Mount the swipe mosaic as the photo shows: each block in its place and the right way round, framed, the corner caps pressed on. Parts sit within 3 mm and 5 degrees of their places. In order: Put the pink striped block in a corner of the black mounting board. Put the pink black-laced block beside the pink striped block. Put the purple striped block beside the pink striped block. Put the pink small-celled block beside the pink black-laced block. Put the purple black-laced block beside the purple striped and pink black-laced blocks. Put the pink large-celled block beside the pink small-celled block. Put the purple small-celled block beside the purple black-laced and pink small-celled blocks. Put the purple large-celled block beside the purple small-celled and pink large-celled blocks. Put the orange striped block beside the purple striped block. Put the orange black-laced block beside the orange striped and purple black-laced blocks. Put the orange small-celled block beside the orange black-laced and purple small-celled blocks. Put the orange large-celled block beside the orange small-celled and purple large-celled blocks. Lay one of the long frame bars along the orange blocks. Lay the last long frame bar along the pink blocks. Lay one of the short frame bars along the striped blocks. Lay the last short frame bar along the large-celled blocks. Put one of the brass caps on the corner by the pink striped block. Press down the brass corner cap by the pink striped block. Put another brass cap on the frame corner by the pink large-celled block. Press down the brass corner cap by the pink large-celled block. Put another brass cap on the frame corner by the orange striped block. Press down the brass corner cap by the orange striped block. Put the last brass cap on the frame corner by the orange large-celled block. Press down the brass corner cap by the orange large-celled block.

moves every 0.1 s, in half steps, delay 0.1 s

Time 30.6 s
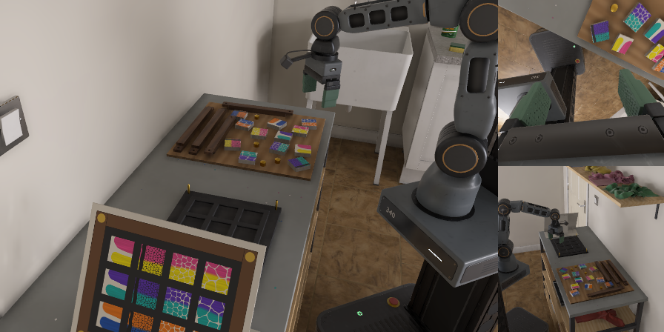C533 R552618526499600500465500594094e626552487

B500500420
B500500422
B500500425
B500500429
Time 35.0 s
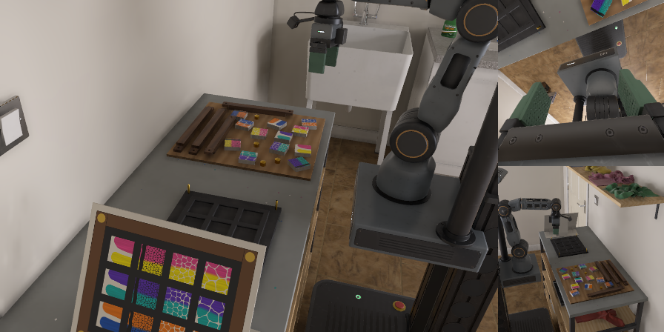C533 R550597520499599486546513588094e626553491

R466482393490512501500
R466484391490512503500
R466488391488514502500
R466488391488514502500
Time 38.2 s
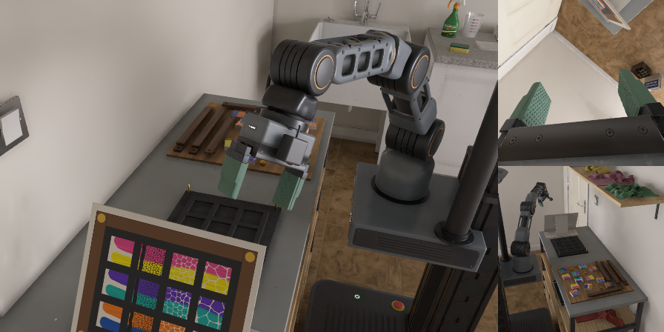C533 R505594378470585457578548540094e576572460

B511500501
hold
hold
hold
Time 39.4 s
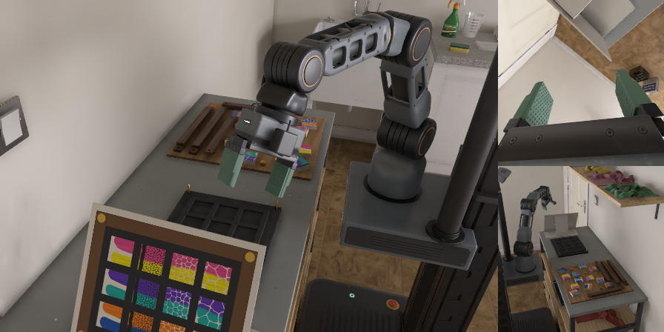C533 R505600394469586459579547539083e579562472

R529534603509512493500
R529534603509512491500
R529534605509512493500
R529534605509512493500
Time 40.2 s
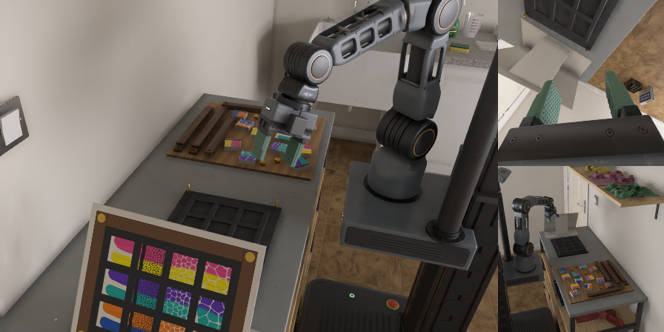C533 R517615439472592474589535528062e600552496

R531534605507512491500
R529534603507512491500
R527534604509512491500
R527534602507512491500
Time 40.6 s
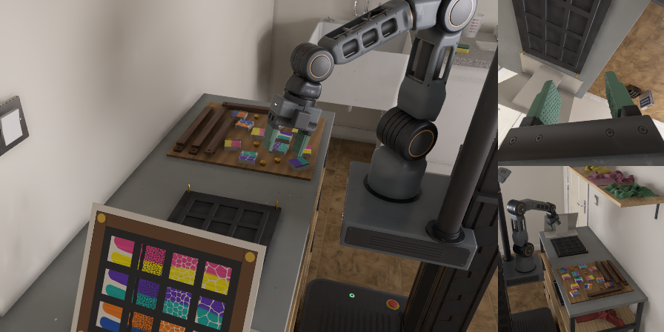C533 R523622462475595481593529522062e610551502

R527534602507512491500
R529534603507512491500
R529536603507512491500
R527538602507512491500
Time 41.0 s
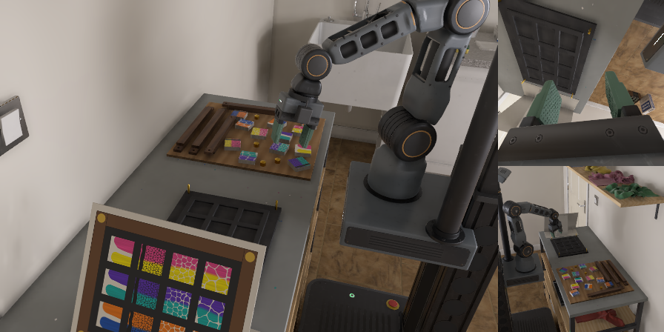C533 R529630484480597487596522514062e617552502

R527538604507512491500
R527538602507512491500
R527540600505512491500
R527542600506512489500
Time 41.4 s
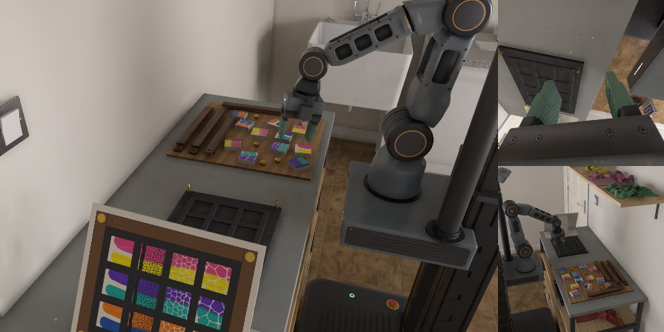C533 R535638506485599492599516506062e619552499

R527544600506512489500
R527546600505512491500
R527548600505512491500
R526550596505512491500
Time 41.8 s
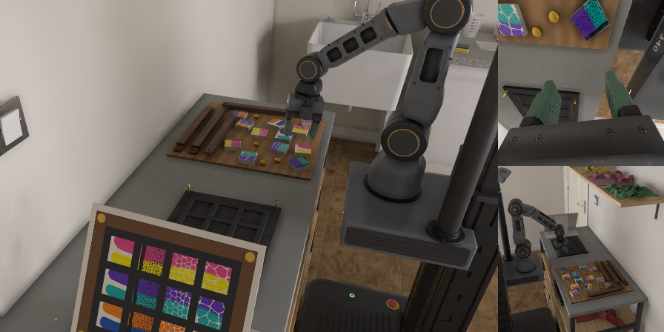C533 R542648528491600496600508498062e610552498

R524554594505512491500
R524558594505510491500
R521560583503506492500
R519558573503504494500
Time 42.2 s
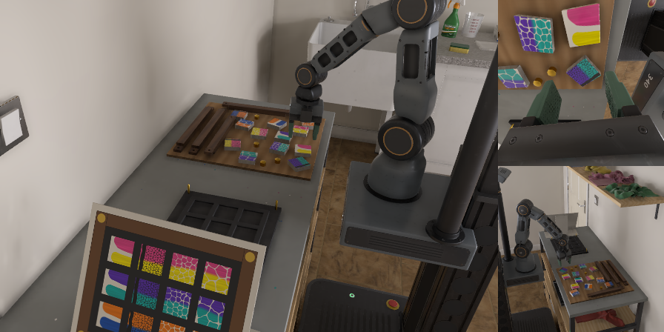C533 R547660548498600499599502490062e598552507

R513550554
R509540538
R503522521
hold
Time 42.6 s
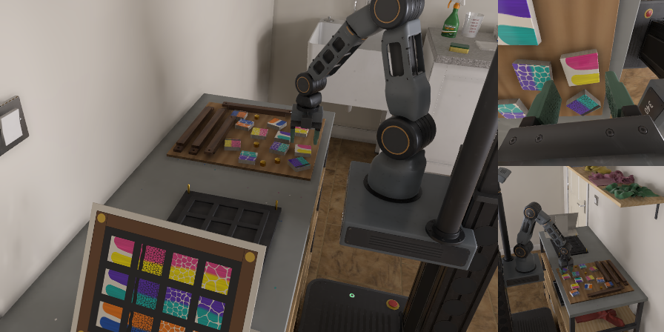C533 R550670558499600500599501489062e589555518

hold
hold
R500522500500502500500
R502542500
R502540500
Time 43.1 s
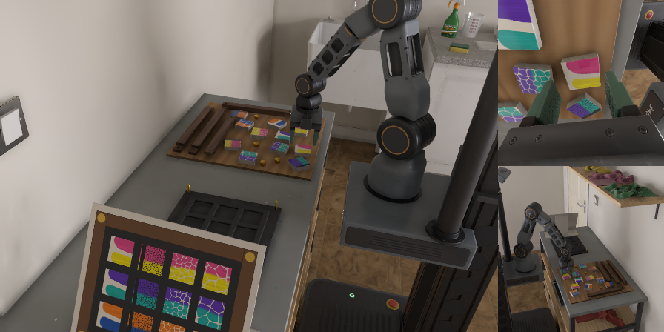C533 R550672558499600500599501488062e587556520

R502526500502500500460
R500514500502500500460
R498508500500500500460
hold
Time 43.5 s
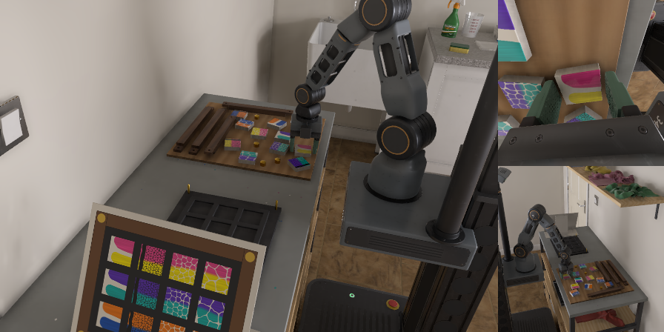C533 R550679558500600501599501488062e583559524

R500500500500500500460
R500500500500500500490
R500500500500500500490
R500500500500500500490
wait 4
R500478500
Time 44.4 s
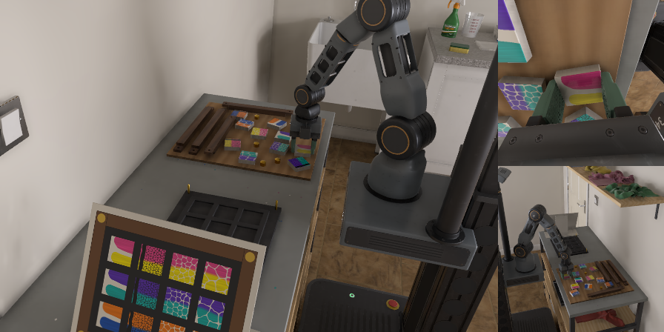C533 R550679558500600501599501488051e583559524

R499458496
R485456476500498500500
R466468451500494500500
R450476431500486500500
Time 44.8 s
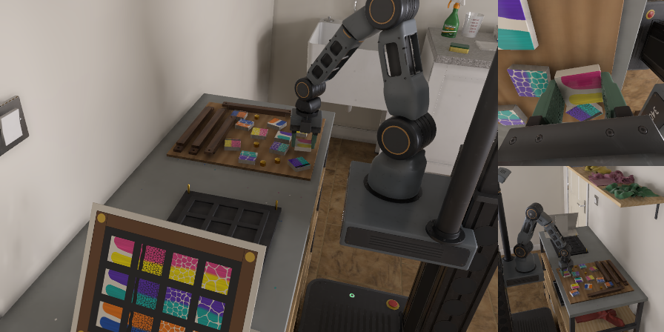C533 R549672556499600501599501488051e587556519

R442480416500478500500
R437486409498472500500
R435490409498468500500
R437492411498466502500
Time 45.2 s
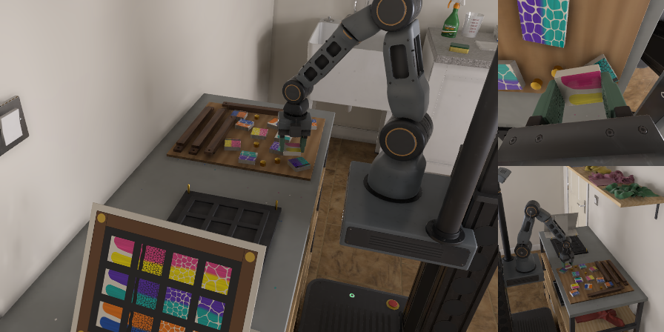C533 R537668539500600501600500503051e586555511

R435492407498464502500
R435494407498466500500
R435498409500466500500
R435498409500466500500
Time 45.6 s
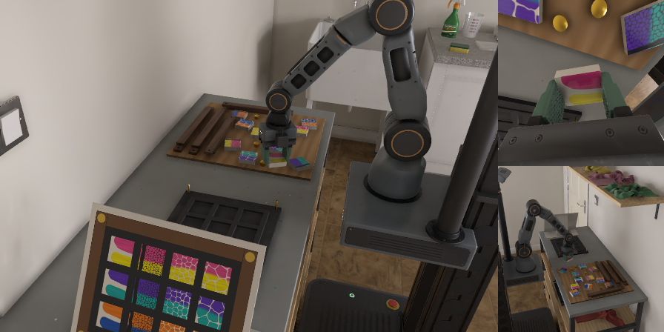C533 R523666519500600501596500528051e581556506

R435498409498466502500
R435500409498466502500
R435502409498466500500
R435502407498466500500
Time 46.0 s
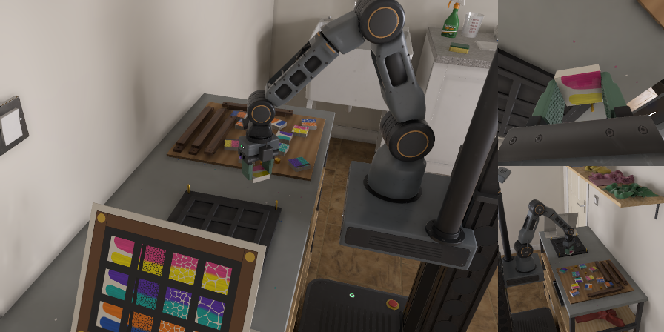C533 R510666499499600501586501551051e573559500

R435502409500466500500
R433502407500466502500
R435504409498466502500
R435506409498466500500
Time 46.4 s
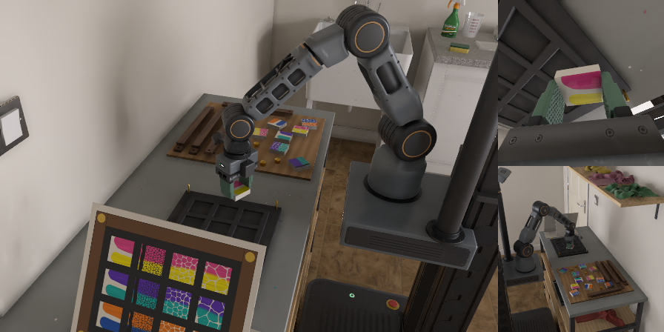C533 R496666479499600501570500571051e563565492

R435508409500466500500
R435508409500466500500
R435508409500466500500
R435512409498466502500
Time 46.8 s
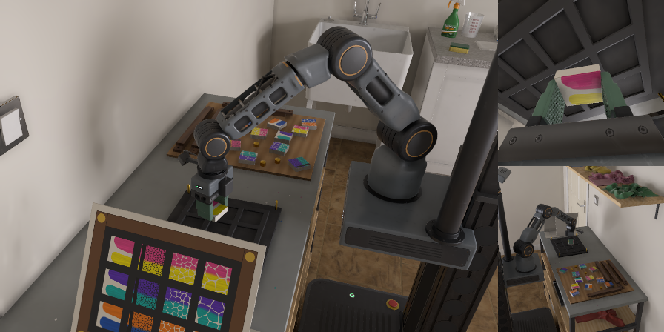C533 R482667459500600501550500586051e552576482

R435514409498468502500
R438516415500474500500
R443518424500482500500
R457518442498490502500
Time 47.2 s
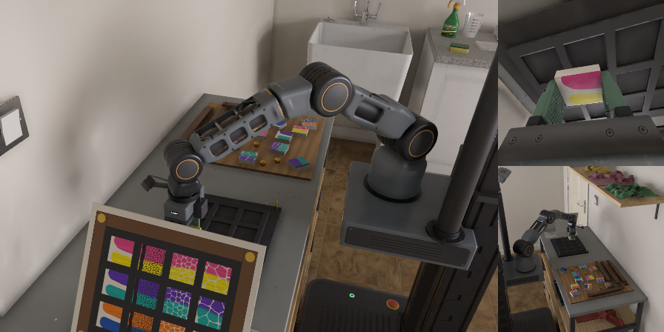C533 R469669439500600500529500596051e543594472

R471516460
R485510478
R495504493500500500500
hold
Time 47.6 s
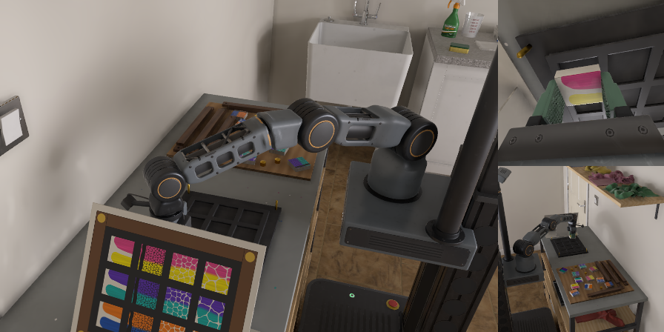C533 R462672430499600500525501597051e538610467

hold
R502514502
R503526504
R502526502
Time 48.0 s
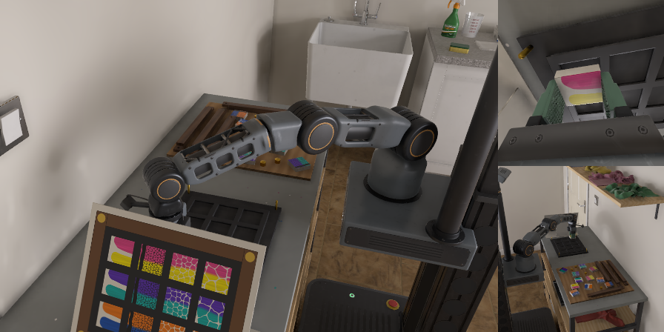C533 R462673430499600500525501597051e538611467

R500518500500500500510
R500510500500500500507
R500504500
hold
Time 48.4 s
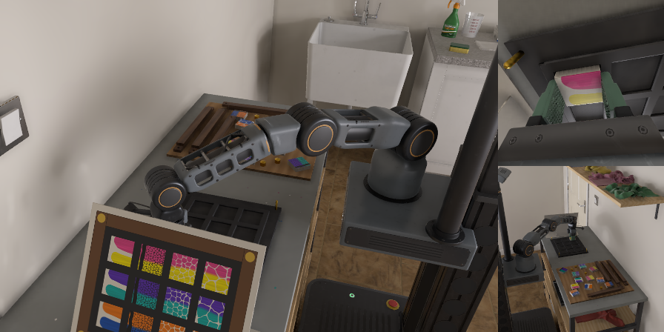C533 R462678430499600500525500597051e537612467

hold
hold
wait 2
R500484502
R501468506500500500504
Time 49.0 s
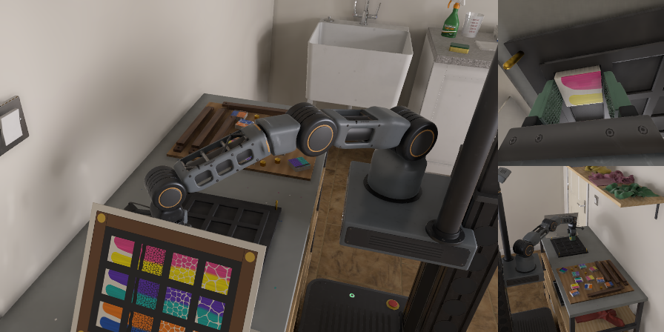C533 R462678430499600500525500597058e537612467

R507462525
R514464550500498500500
R518466577500496500500
R522472594500496500500
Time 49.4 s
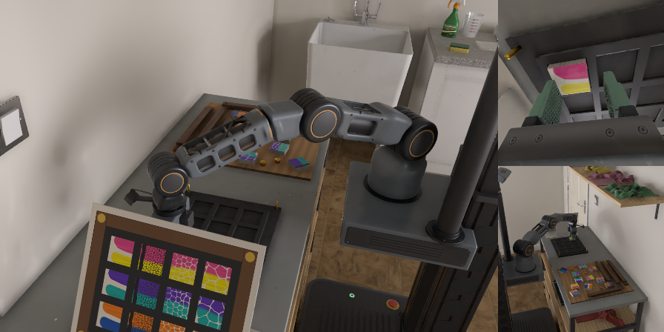C533 R464671436499600500524501597061e539602470

R523480602500496500500
R525484604500494500500
R525488604500494498500
R525490604502494498500
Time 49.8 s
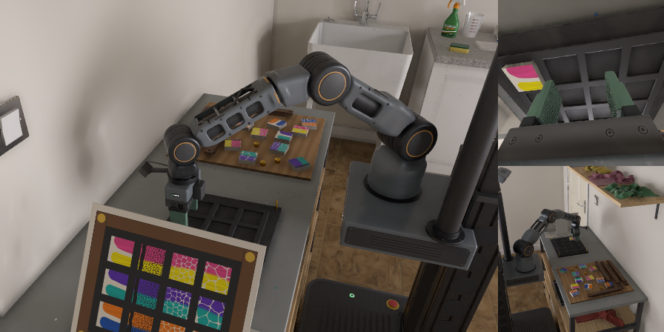C533 R469666457499600499521501598062e544585481

R525494604502494500500
R525494604500494500500
R525494604500494500500
R523496602
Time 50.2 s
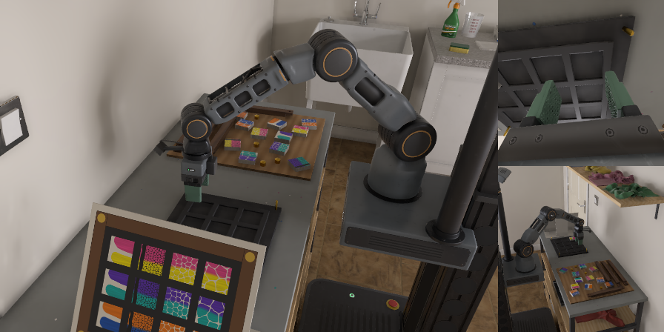C533 R474664480499600499516501599062e549577492

R525498604502494498500
R525500604500494498500
R523500604500494500500
R523502604502494500500
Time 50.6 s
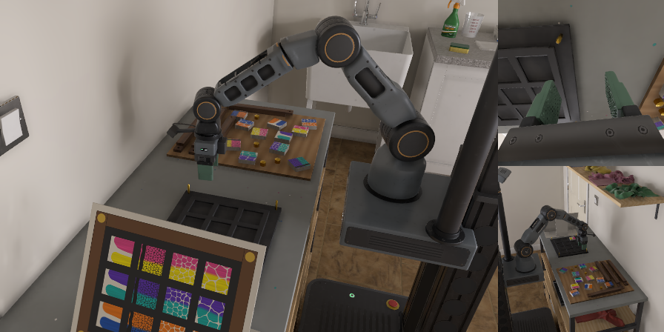C533 R479664503499600500512500599062e553572501

R525504604502494500500
R525504604500494500500
R525506604
R523508602500496500500
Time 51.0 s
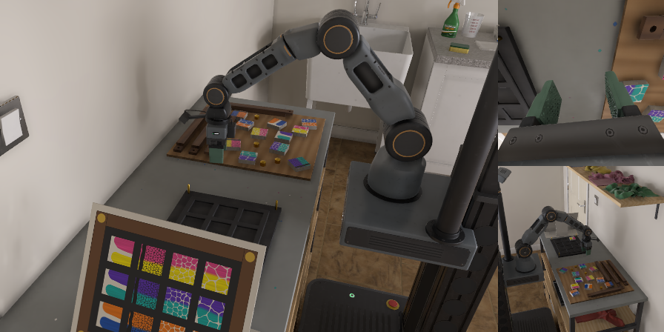C533 R484665526499600500507500600062e556571511

R523510604502494498500
R523512604502494498500
R522514594500496500500
R519516583
